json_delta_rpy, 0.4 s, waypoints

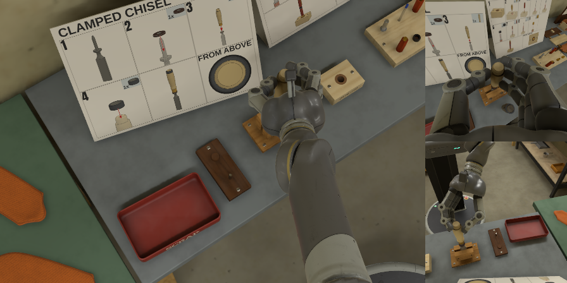R 654 -25 1039, 65 -51 -57, -60 -80 4, 24, tips 0 -22 174, 30 16 176, 0 26 178, -30 18 177. Camera 333 425 2106, 28 -23 -93, -66 -76 -1

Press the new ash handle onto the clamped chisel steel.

{"arm": {"position": {"x": 0.0, "y": 0.1, "z": -22.2}, "rotation": {"roll": 0.1, "pitch": 0.0, "yaw": 0.0}, "grip": 0.06, "thumb": {"thumb_x": 0.0, "thumb_y": 18.2, "thumb_z": -7.1}, "index": {"index_x": 0.0, "index_y": -5.8, "index_z": -2.1}, "middle": {"middle_x": 0.0, "middle_y": -18.8, "middle_z": -6.0}, "ring": {"ring_x": 0.0, "ring_y": -9.2, "ring_z": -3.3}}}
